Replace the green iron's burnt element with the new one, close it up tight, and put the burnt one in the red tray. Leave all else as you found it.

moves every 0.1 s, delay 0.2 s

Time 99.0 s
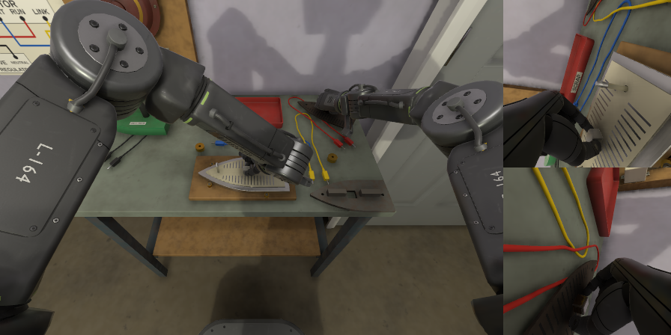C553 R559624411535572560413501550019t513518604i513561606m505536560r491534553l481533547e571553311 L493618345450587503499503400004t513473604i514449605m505462553r492465547l482465543e456532312 E500552

Rt500509499i501491498m500500499r500500501l500500502 Lt501500500i500501500
Rt500501500i500497500m500500501r500499501l500500502 Lt500501500i500499500
Rt500500501i500501500 Lt500502500i500499500
Rt500497501 Lt500502500i500498500
Rt500499500 Lt500503500i500497500
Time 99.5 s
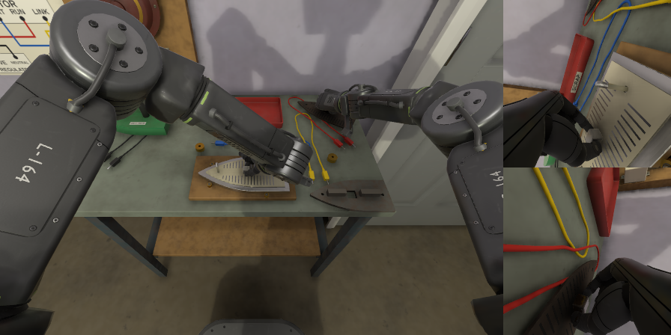C553 R559624411535572560413501550012t513522604i513556605m505536562r491534555l482533549e571553311 L493618344450587503499503400007t513474604i513448605m505462553r492465547l482465543e456532312 E500552

Lt500505500i500495500m500500502r500500502l500500502
Li500495500m500501506r500501503l500501503
Lm500502506r500501506l500502505
Lm500501506l500501503
Li499499500m500500504l500500503
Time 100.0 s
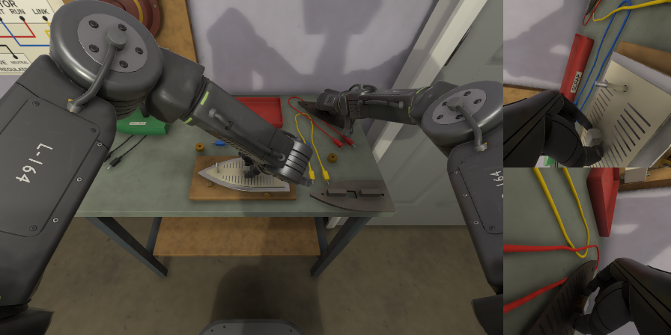C553 R559624411535572560413501550015t513520604i513559605m505536563r491533555l482533550e571553311 L493618344450587503499503400014t513479604i513442605m505463557r492465549l482466545e456532312 E500552

Lr500500502l500500502
L500498499r500501503l501500503
hold
R500493497 L499495499
R500483497 L499492499
R501471491499501501500 L499485499e499491498
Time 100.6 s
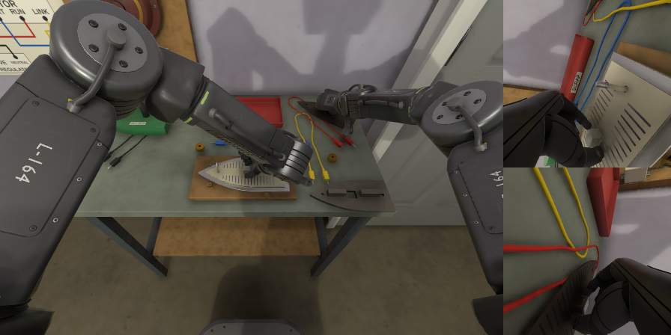C553 R559624411535572560413501550015t513520604i513559605m505536563r491533555l482533550e571553311 L493618344450587503499503400015t513480604i512441605m505464562r492467555l482467550e456532312 E500552

R502463481498503503500 L501480498e500485496
R503464471498505505500 L503477497500500499500e501483495
R505473464497506506500 L506479496500500498500
R505482461496506507500 L509481497500500497500
R506488459495506508500 L510483497500500495500
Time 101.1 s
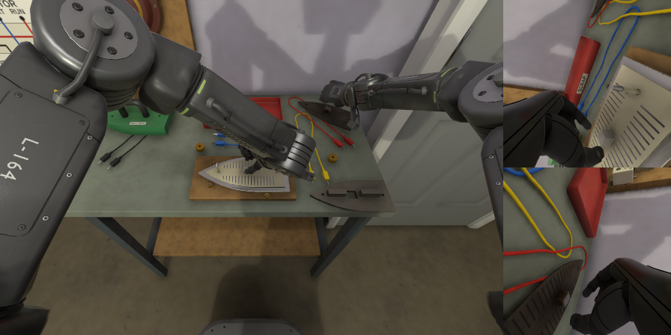C553 R560614406535573558415499552015t513520604i513559605m505536563r491533555l482533550e578541308 L494612344451587503499503400015t513480604i512441605m505464562r492467556l482467550e456527310 E500552

R507488452494508509500 L517483495499500491500
R508486442493510511500e544484463 L525483492499501486500e490501502
R509485433493511512500e551492454 L532483490499501483500e490507504
R509485429492512513500e553502447 L536485489500501481500e491513506
R509484429492512513500e551512443 L537486488500500481500e494514505
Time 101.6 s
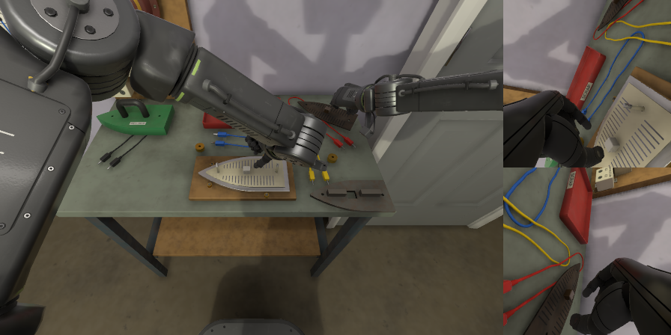C553 R563608388532581550421493561015t513520604i513559605m505536563r491533555l482533550e594531296 L500605343459591503499503400015t513480604i512441605m505464562r492467556l482467550e454523309 E500552

R509484430491512513500e547520440 L537487489499500481500e496515505
R509484437491513515500e539525442 L537487489499500481500e498516505
R508484446489516517500e530526448 L537487489499501481500e500516505
R507486456488519520500e522525457 L537488488500501481500e501521505
R507487463486521522500e515521464 L537488489500501481500e502522505
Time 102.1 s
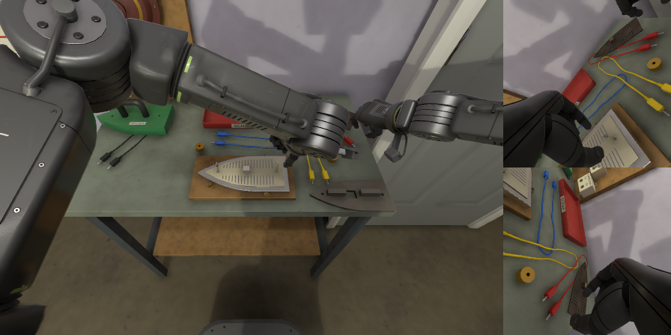C553 R567600358521591535438485577015t513520604i513559605m505536563r491533555l482533550e617538268 L518599338488599501499501400015t513480604i512441605m505464562r492467556l482467550e452530312 E500552

R507488468486522524500 L536488490500501482500e505518503
R507487469486522524500 L534489490499500483500e508511501
R507488470486522524500 L531490490499500484500
R506487471486521523500 L528490491499500485500
R505489473487519521500 L524492492500501487500
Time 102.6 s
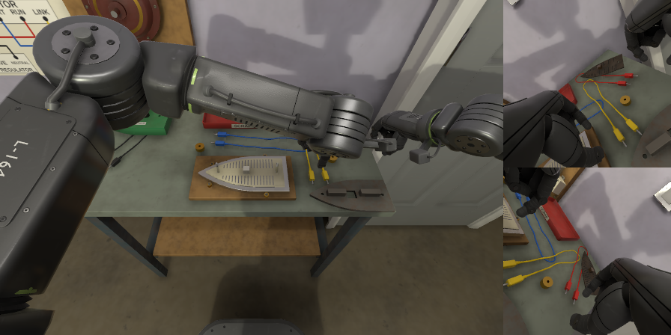C553 R569596343500599516465485593015t513520604i513559605m505536563r491533555l482533550e622545255 L533595334511599501499501400015t513480604i512441605m505464562r492467556l482467550e453535313 E500552

R504490476489517519500 L521492493500501488500
R504492480491514515500 L518494494500500490500
R503493484493512512500 L515494494500500492500
R502495490495508508500 L510496496500500495500
R500497494
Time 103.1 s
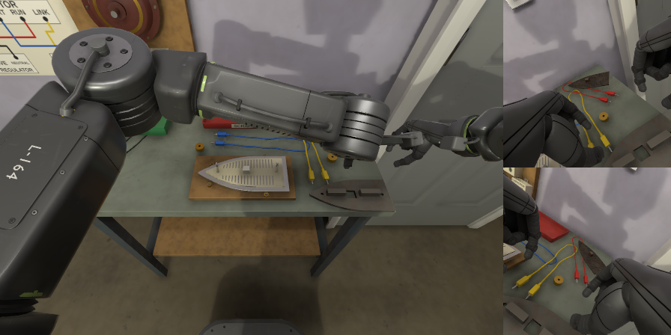C552 R571591332473596503495496600015t513520604i513559605m505536563r491533555l482533550e624550244 L544591331529596500498500400015t513480604i512441605m505464562r492467556l482467550e456538313 E500552

L501499499
L499499499500500499500
hold
hold
hold
